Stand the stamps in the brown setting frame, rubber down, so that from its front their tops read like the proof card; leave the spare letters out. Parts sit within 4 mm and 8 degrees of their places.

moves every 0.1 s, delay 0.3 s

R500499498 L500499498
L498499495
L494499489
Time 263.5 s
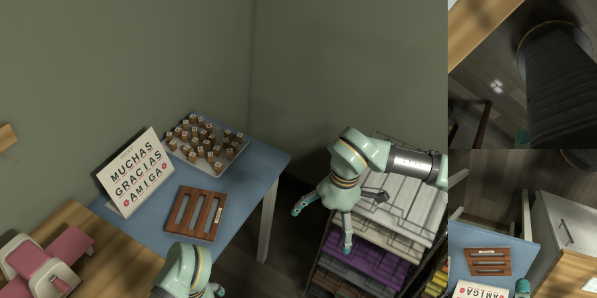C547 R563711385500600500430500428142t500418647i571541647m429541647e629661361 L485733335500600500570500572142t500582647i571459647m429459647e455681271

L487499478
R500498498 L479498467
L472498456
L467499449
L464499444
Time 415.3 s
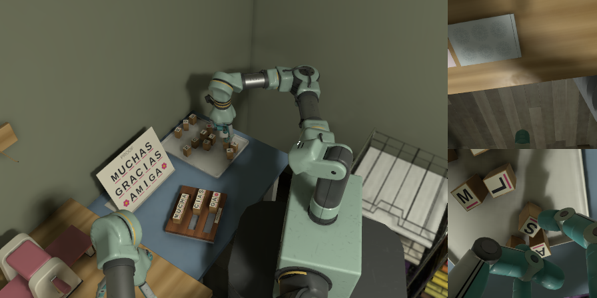C547 R498777520500600500599500512036t500527606i522512646m478512647e568722529 L450732351500600500522500597142t500582647i571459647m429459647e473685285

R498508499
R498511498
R499512498
R500510499
R501508499
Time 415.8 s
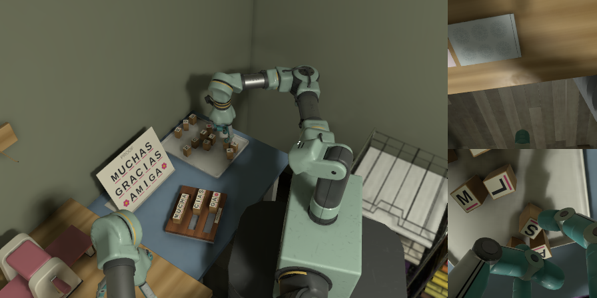C547 R498778520500600500599500512036t500527606i522512646m478512647e568722529 L451732351500600500522500597142t500582647i571459647m429459647e473685285

R501504499
hold
hold
hold
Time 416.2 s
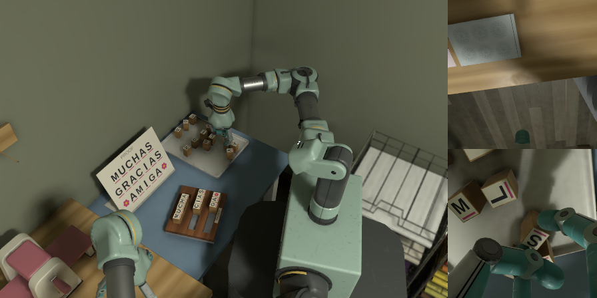C547 R498782520500600500599500512036t500527606i522512646m478512647e568723529 L451732351500600500522500597142t500582647i571459647m429459647e473685285

hold
hold
hold
hold
R501498498
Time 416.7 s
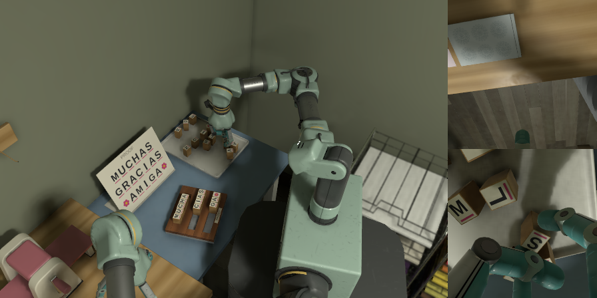C547 R498783520500600500599500512036t500527606i522512646m478512647e568723529 L451732351500600500522500597142t500582647i571459647m429459647e473685285

hold
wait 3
Ri495497500m505497500
hold
hold
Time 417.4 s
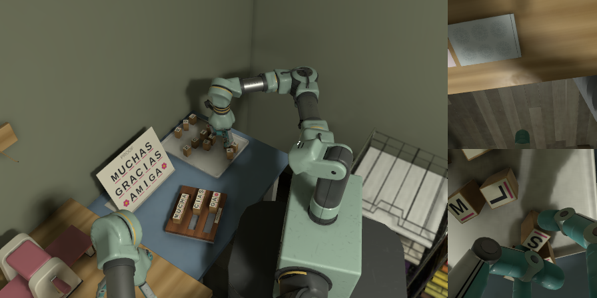C547 R498783520500600500599500512036t500527606i522512646m478512647e568723529 L451732351500600500522500597142t500582647i571459647m429459647e473685285

Ri497499500m504498499
Ri495499500m505498499
Ri493499499m507498498
Ri491499498m509498497
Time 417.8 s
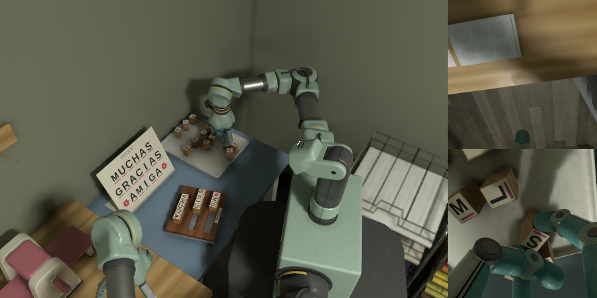C547 R498783520500600500599500512031t500527606i519510647m481510647e568723529 L451732351500600500522500597142t500582647i571459647m429459647e473685285

Ri490499497m510498497
Ri489499496m511499496
Ri488499495m512499496
hold
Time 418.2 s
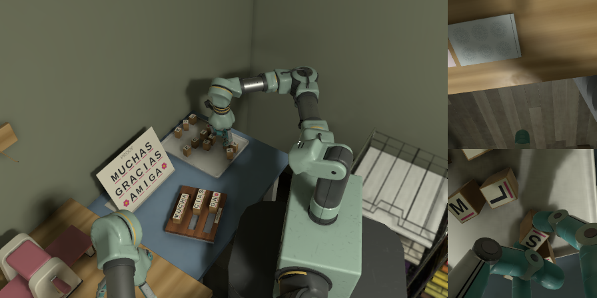C547 R498783520500600500599500512029t500527606i518509648m482509647e568723529 L451732351500600500522500597142t500582647i571459647m429459647e473685285

hold
hold
hold
R501492499
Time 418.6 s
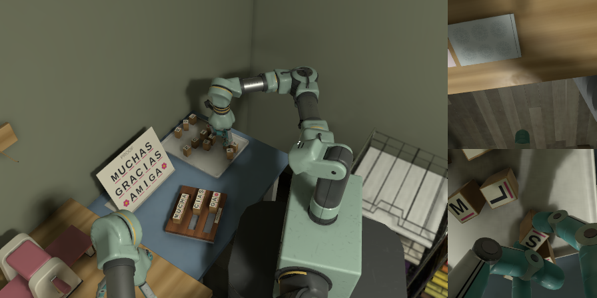C547 R498783520500600500599500512029t500527606i517509647m482509647e568723529 L451732351500600500522500597142t500582647i571459647m429459647e473685285

R501484499
R500473499
R500465498500501500500
R498461494500505500500
R494463487500511500500
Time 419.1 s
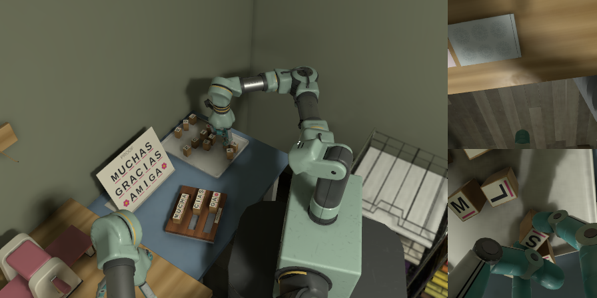C547 R498781520500600500599500512029t500527606i517509647m482509647e568722529 L451732351500600500522500597142t500582647i571459647m429459647e473685285

R488473476500522500500
R482483465500533499500e470488498
R477492454500543499500
R474496447500551500500
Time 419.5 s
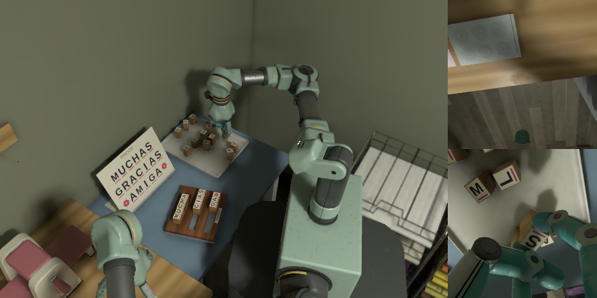C547 R497770519500600500600500507029t500527606i517509647m482509647e566720529 L451732351500600500522500597142t500582647i571459647m429459647e473685285

R472498441500555500500
R472499439500558500500
R472499437500559500500
R473501437500559500500
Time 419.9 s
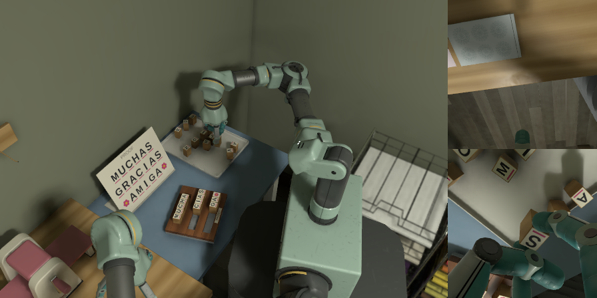C547 R490767506500600500594500465029t500527606i517509647m482509647e556717528 L450732351500600500522500597142t500582647i571459647m429459647e473685285

R474502438500558500500
R476504440499555500500
R479505445499550501500
R482505452500544501500
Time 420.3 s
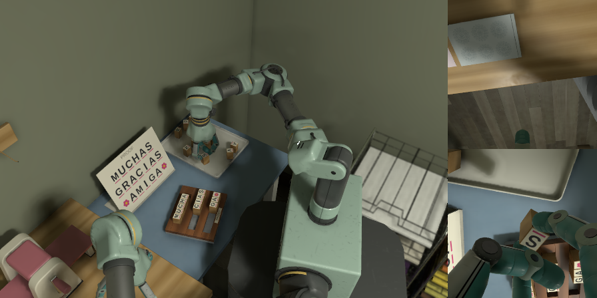C547 R480767486500600501553500415029t500527606i517509647m482509647e538717525 L450732351500600500522500597142t500582647i571459647m429459647e473685285

R486504463500534500500
R490503473500524500500
R495501484499514500500
hold
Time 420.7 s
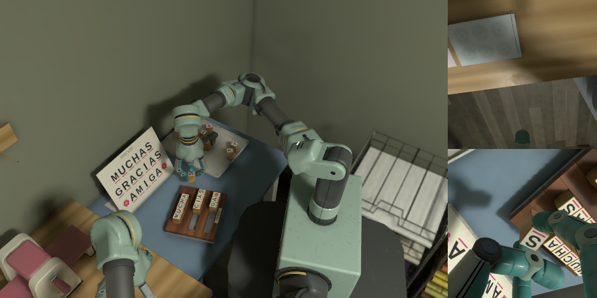C547 R473769468500600500498500400029t500527606i517509647m482509647e521722517 L450732351500600500522500597142t500582647i571459647m429459647e473685285

hold
hold
hold
hold
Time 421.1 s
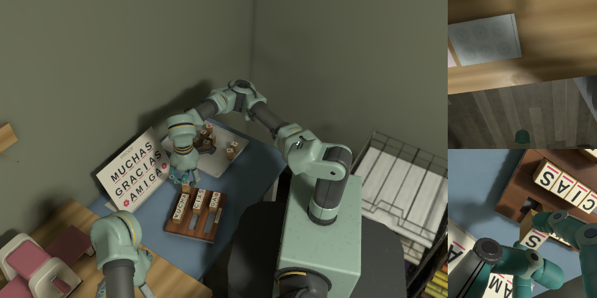C547 R470770461500600500477500403029t500527606i517509647m482509647e514724513 L450732351500600500522500597142t500582647i571459647m429459647e473685285

hold
R501499501
hold
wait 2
R501501500502499501500
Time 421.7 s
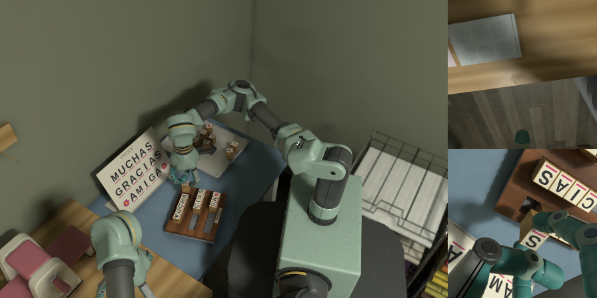C547 R470770461500600500477500403029t500527606i517509647m482509647e514724513 L450732351500600500522500597142t500582647i571459647m429459647e473685285

R502503500502499502500
R502508500502499502500
R502513500
R501519500
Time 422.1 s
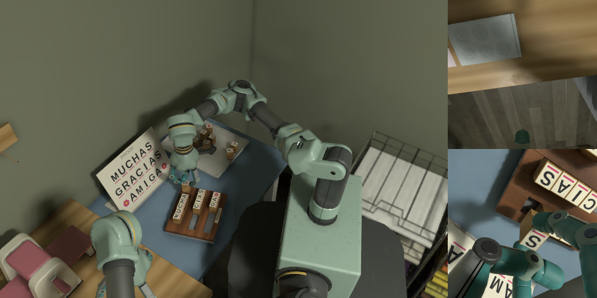C547 R470770461500600500477500403029t500527606i517509647m482509647e514724514 L450732351500600500522500597142t500582647i571459647m429459647e473685285

R501521499
R501519499
R501516499
R501512500
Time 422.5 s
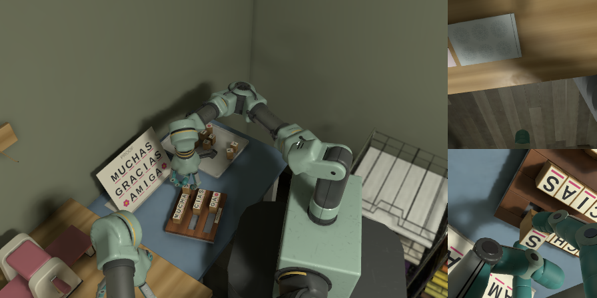C547 R470775461499600502478501403029t500527606i517509647m482509647e515726514 L450732351500600500522500597142t500582647i571459647m429459647e473685285

R501508500
R501504500
hold
hold
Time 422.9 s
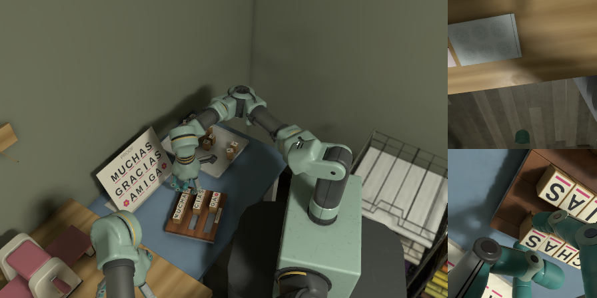C547 R470780461499600502478501403029t500527606i517509647m482509647e515730514 L450732351500600500522500597142t500582647i571459647m429459647e473685285

hold
Ri506503500m494503500
Ri509505500m491505500
Ri511506500m490506500
Ri505503500m495503500
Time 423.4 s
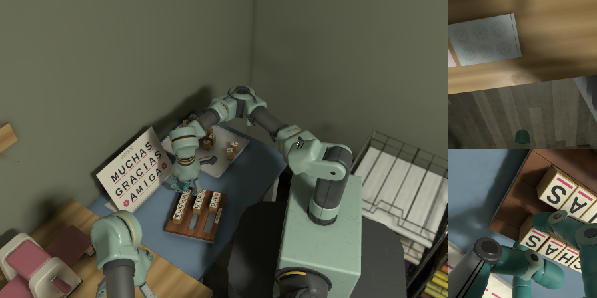C547 R470781461498600502478501403029t500527606i517509647m482509647e515731514 L450732351500600500522500597142t500582647i571459647m429459647e473685285

Ri500501500m502500500
Ri496498501m505498500
Ri493497501
Ri491495501m503498500
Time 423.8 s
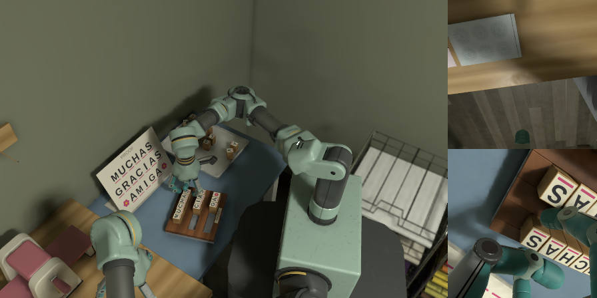C547 R470781461499600502478501403041t500527606i524513646m474514647e515731514 L450732351500600500522500597142t500582647i571459647m429459647e473685285

Ri497499500
Ri502501499
Ri505503498
hold
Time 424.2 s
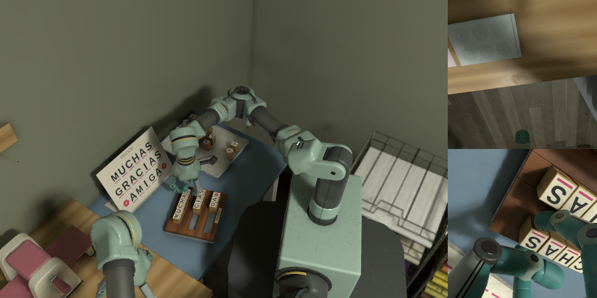C547 R470781461499600502478501403032t500527606i518510648m478512647e515731514 L450732351500600500522500597142t500582647i571459647m429459647e473685285

Ri502501500m500500499
hold
R501496500
R501490500m500501500
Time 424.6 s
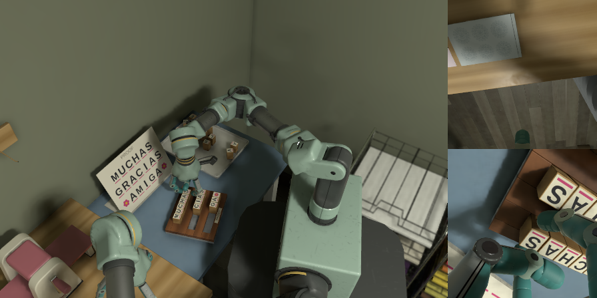C547 R470781461499600502478501403035t500527606i521512646m479512647e515731514 L450732351500600500522500597142t500582647i571459647m429459647e473685285

R503484502
R506478506500498500500
R513478516500496500500
R521483528500494500500
R530490540500492500500
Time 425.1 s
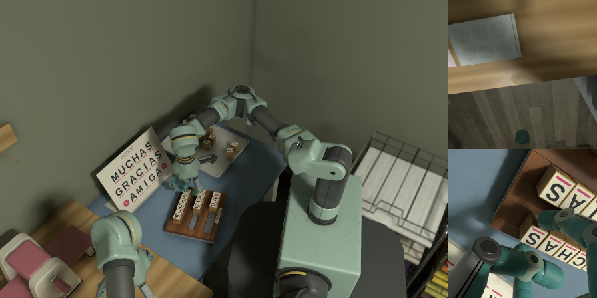C547 R470779461499600502478501403035t500527606i522513647m479512646e515730514 L450732351500600500522500597142t500582647i571459647m429459647e473685285

R538495550500490500500
R542498556499488499500
R545500560499488499500
R545502560499488499500
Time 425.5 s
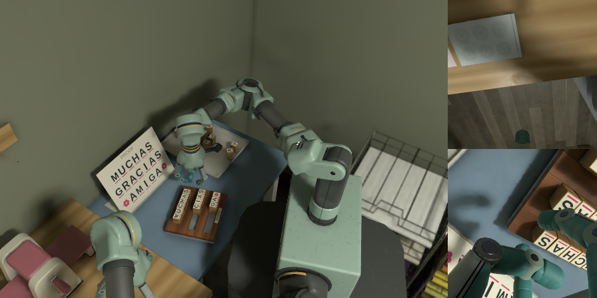C547 R475773469498600502483501401035t500527606i522513647m479512646e523726519 L450732350500600500522500597142t500582647i571459647m429459647e473685285

R544505558500488499500
R541506553500488499500
R537507548500490499500
R530506539500492499500
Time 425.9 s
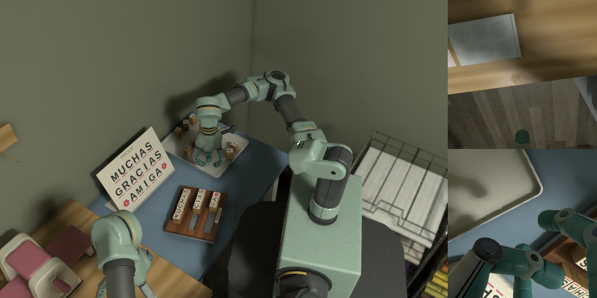C547 R489774488499600500496500400035t500527606i522512647m479512646e547724527 L451732351500600500522500597142t500582647i571459647m429459647e473685285

R522505529501494500500
R514503518501496500500
R508501509
hold
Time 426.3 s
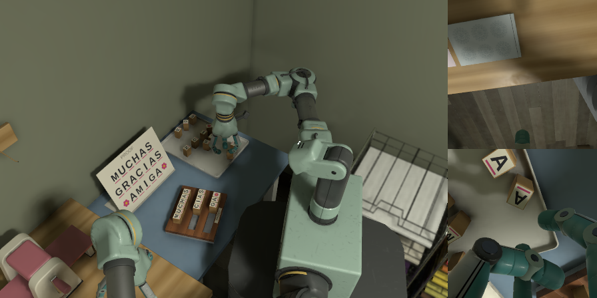C547 R502776504500600499508499400035t500527606i522512647m479512646e567724529 L451732351500600500522500597142t500582647i571459647m429459647e473685285

hold
hold
hold
hold
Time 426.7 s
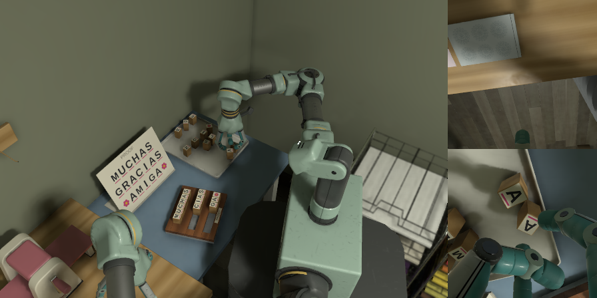C547 R505777509500600500512500401035t500527606i522512647m479512646e572724529 L451732351500600500522500597142t500582647i571459647m429459647e473685285

hold
R500498498
hold
hold
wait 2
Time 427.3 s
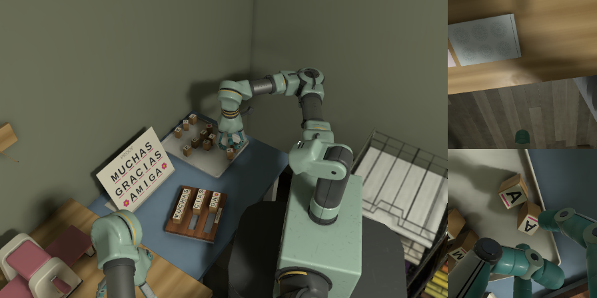C547 R505777509500600500512500401035t500527606i522512647m479512646e572724529 L451732351500600500522500597142t500582647i571459647m429459647e473685285

R501503500
R501508501
R501512501
R501512501
R501511500
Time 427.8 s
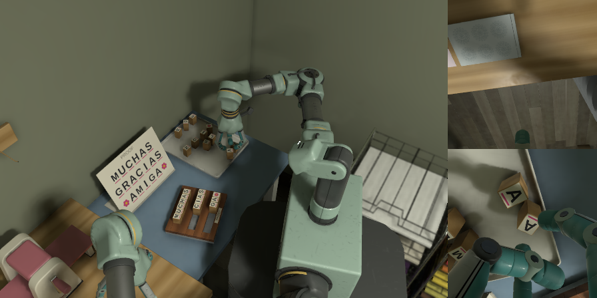C547 R505778509500600500512500401035t500527606i522512647m479512646e572724529 L451732351500600500522500597142t500582647i571459647m429459647e473685285

R501508499
R501505499
hold
hold
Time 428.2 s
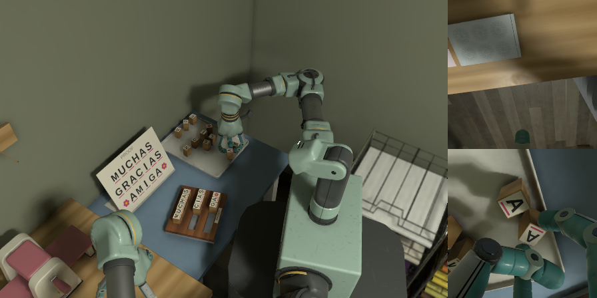C547 R505782509500600500512500401035t500527606i522512647m479512646e573725529 L451732351500600500522500597142t500582647i571459647m429459647e473685285

hold
hold
hold
Ri495497500m504497500
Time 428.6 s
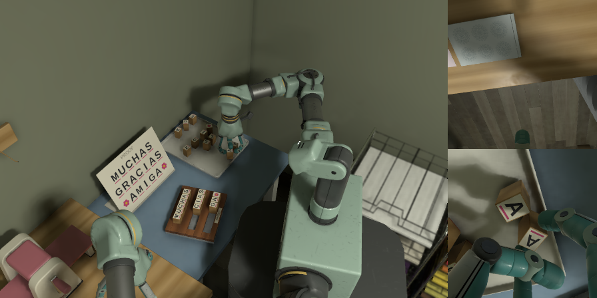C547 R505783509500600500512500401035t500527606i522512647m479512646e573725529 L451732351500600500522500597142t500582647i571459647m429459647e473685285

hold
hold
Ri496498500m504498500
Ri494498499m506498499
Ri493497498m507498499
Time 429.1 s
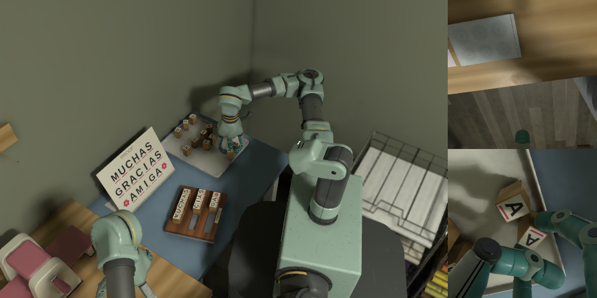C547 R505783509500600500512500401031t500527606i519510647m481510647e573725529 L451732351500600500522500597142t500582647i571459647m429459647e473685285

Ri491497497m509498498
Ri490498496m510498497
Ri489499495m511499495
hold
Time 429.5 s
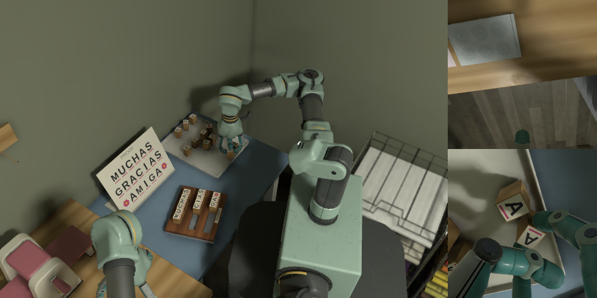C547 R505783509500600500512500401029t500527606i518509647m482509648e573725529 L451732351500600500522500597142t500582647i571459647m429459647e473685285

hold
hold
hold
hold
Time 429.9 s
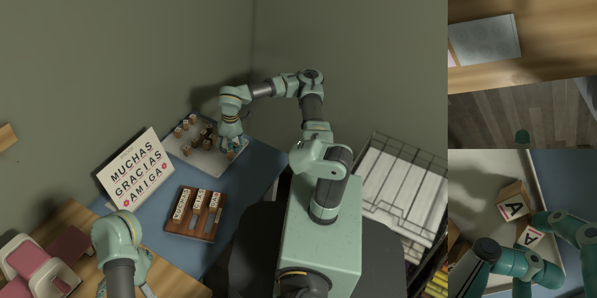C547 R505783509500600500512500401029t500527606i518509647m483509647e573725529 L451732351500600500522500597142t500582647i571459647m429459647e473685285

R500491499
R500484499
R500473499
R501465498
R499462493500501500500
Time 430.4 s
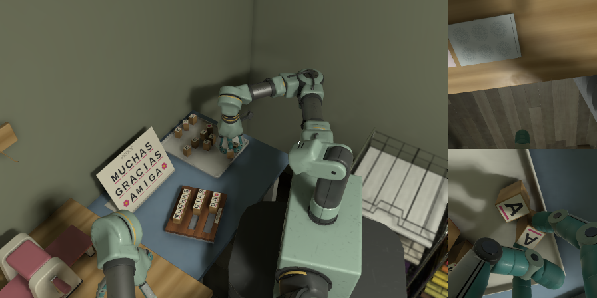C547 R505783509500600500512500401029t500527606i518509647m483509647e573725529 L451732351500600500522500597142t500582647i571459647m429459647e473685285

R496464485500502500500
R490474471500504500500
R484484457500506500500
R479492444500508499500e448496497
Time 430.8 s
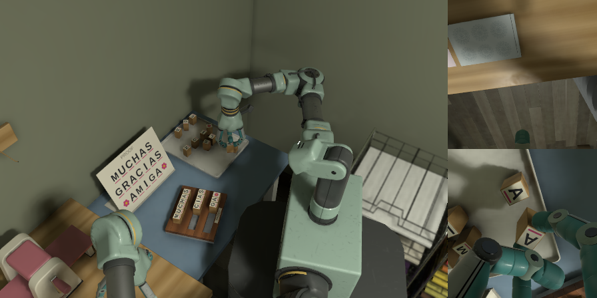C547 R505773509500600500512500401028t500527606i518509647m483509647e572723529 L451732351500600500522500597142t500582647i571459647m429459647e473685285

R475496435500509499500
R473498429500510500500
R473498426500511500500
R473500425499511500500
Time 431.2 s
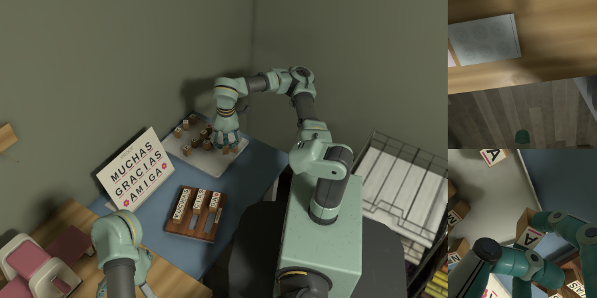C547 R500767497500600500506500400028t500527606i518509647m483509647e561722529 L451732351500600500522500597142t500582647i571459647m429459647e473685285

R473501426499511500500
R474503427499511500500
R475504430500510500500
R478504437500509501500
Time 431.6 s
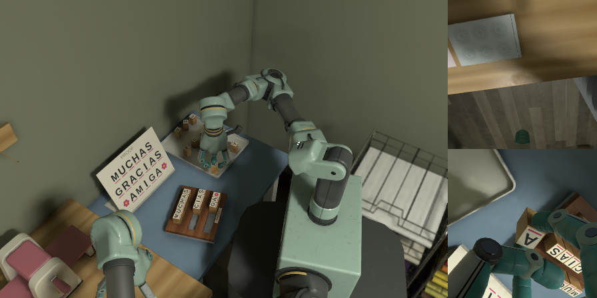C547 R491767474500600501494501400028t500527606i518509647m483509647e537722525 L450732351500600500522500597142t500582647i571459647m429459647e473685285

R481504445500508501500
R485504458499506501500
R490503470499504500500
R495502484
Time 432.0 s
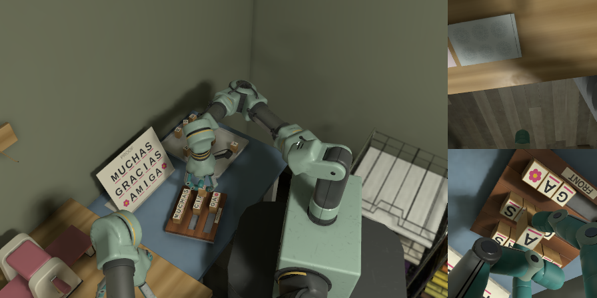C547 R482768451501600501483501402029t500527606i518509647m483509647e512725512 L450732351500600500522500597142t500582647i571459647m429459647e473685285

hold
hold
hold
R501498500
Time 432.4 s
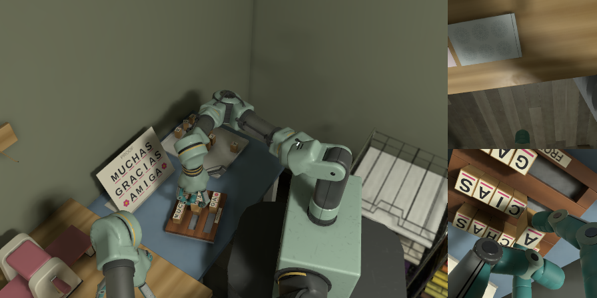C547 R478770440500600500477500403028t500527606i518509647m483509647e502727503 L450732350500600500522500597142t500582647i571459647m429459647e473685285

hold
hold
hold
R501499501
hold
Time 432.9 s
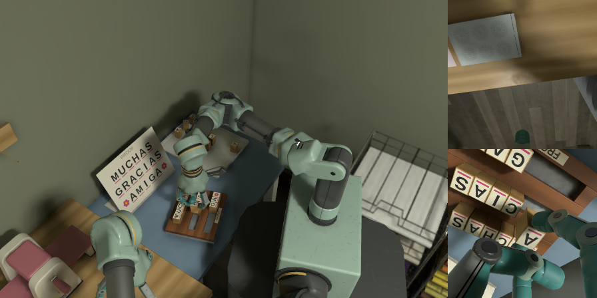C547 R478770439500600500477500403028t500527606i518509647m483509647e501727503 L450732350500600500522500597142t500582647i571459647m429459647e474685285

hold
R501501500501501501500
R501504499501502502500
R502509499
R502514500
R501518500
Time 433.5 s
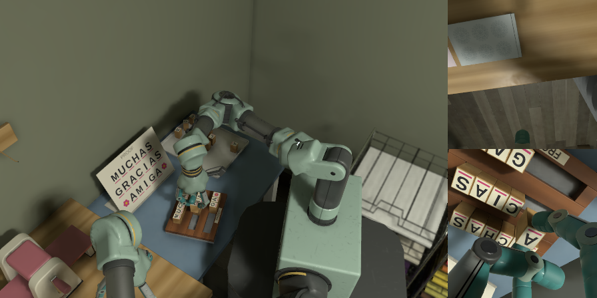C547 R477770440500600500477500403028t500527606i518509647m483509647e502727503 L450732350500600500522500597142t500582647i571459647m429459647e473685285

R501520501
R501519501
R502516502
R502512502
